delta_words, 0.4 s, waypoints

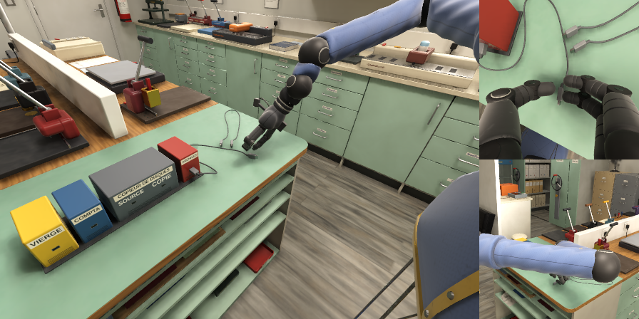R 38 468 688, -53 85 2, 47 28 84, 12, tips 0 -18 158, 15 16 160, -15 17 160. Camera 512, 1 61 80, 100 -1 0

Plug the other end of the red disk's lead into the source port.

R right 5 down 21 away 3 cw 5 close 1t500500500i500500500m500500499
